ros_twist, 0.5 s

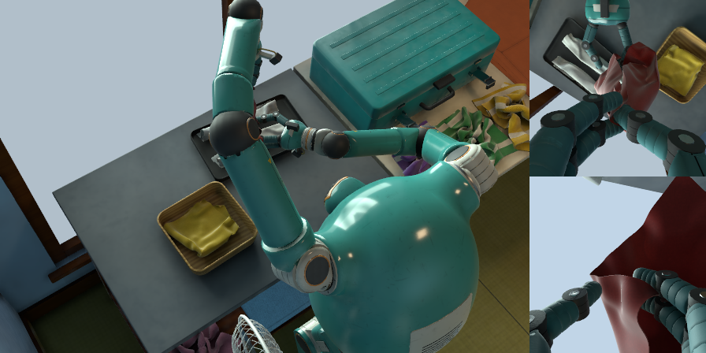R 502 53 1004, 81 55 -20, -56 83 1, 28, tips 0 -23 146, 12 22 146, -12 22 147. L 485 88 1236, 4 -5 -100, -56 83 -6, 0, tips 0 5 144, 12 -4 148, -12 0 145. Base. Camera -393 620 2466, 43 -29 -85, -53 -85 2

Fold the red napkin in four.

right_twist: {linear: {x: -0.012, y: 0.000, z: 0.013}, angular: {x: 0.00, y: 0.00, z: 0.00}}
right_gripper: {position: 0.028}
right_thumb: {thumb_x: 0.000, thumb_y: 0.000, thumb_z: 0.000}
right_index: {index_x: 0.000, index_y: 0.000, index_z: 0.000}
right_middle: {middle_x: 0.000, middle_y: 0.000, middle_z: 0.000}
left_twist: {linear: {x: 0.000, y: 0.000, z: 0.000}, angular: {x: 0.00, y: 0.00, z: 0.00}}
left_gripper: {position: 0.000}
left_thumb: {thumb_x: 0.000, thumb_y: 0.000, thumb_z: 0.000}
left_index: {index_x: 0.000, index_y: 0.000, index_z: 0.000}
left_middle: {middle_x: 0.000, middle_y: 0.000, middle_z: 0.000}
cmd_vel: {linear: {x: 0.000, y: 0.000}, angular: {z: 0.000}}
